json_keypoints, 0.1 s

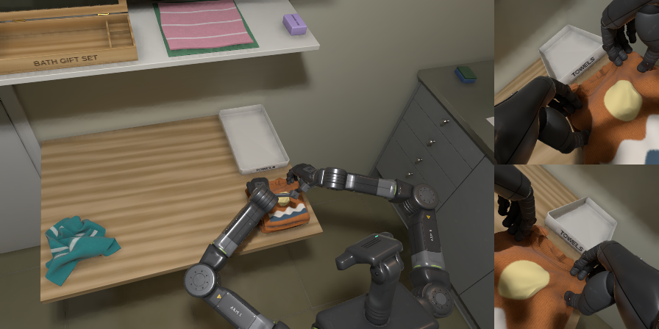R 663 -47 69, 12 13 -98, 98 16 14, 26, tips 14 24 124, 21 65 125, 4 65 125, -13 66 121, -28 67 110. L 648 86 68, 8 -14 -99, -96 25 -12, 35, tips 15 -19 124, 21 -69 125, 4 -69 125, -13 -69 122, -27 -71 110. Base. Camera -48 537 1244, 56 -30 -77, -36 -93 9
{"right": {"points": [648.1, -62.1, 187.3, 640.7, -50.1, 65.9, 685.4, -43.0, 72.5], "thumb": [14.2, 24.2, 124.0], "index": [21.0, 64.7, 125.4], "middle": [3.7, 65.3, 125.3], "ring": [-12.6, 65.9, 121.3], "little": [-28.0, 67.4, 109.5]}, "left": {"points": [638.6, 101.8, 186.4, 621.9, 92.6, 64.8, 675.0, 78.5, 71.1], "thumb": [15.3, -18.8, 123.9], "index": [21.1, -69.3, 125.1], "middle": [3.9, -68.9, 124.6], "ring": [-12.7, -69.4, 121.7], "little": [-27.4, -71.4, 109.5]}, "base": [0.0, 0.0, 0.000]}

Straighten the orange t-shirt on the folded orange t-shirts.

{"right": {"points": [651.0, -63.1, 187.0, 639.6, -50.5, 65.5, 689.9, -43.0, 72.4], "thumb": [14.3, 21.2, 124.2], "index": [21.0, 67.7, 125.4], "middle": [3.7, 68.3, 125.3], "ring": [-12.6, 67.1, 121.3], "little": [-28.0, 70.3, 109.5]}, "left": {"points": [643.9, 101.4, 186.2, 621.8, 92.7, 64.4, 682.9, 77.1, 70.9], "thumb": [15.3, -13.8, 123.9], "index": [21.1, -73.3, 125.1], "middle": [3.9, -73.8, 124.6], "ring": [-12.7, -74.4, 121.7], "little": [-27.4, -76.4, 109.5]}, "base": [0.1, 0.0, 0.000]}
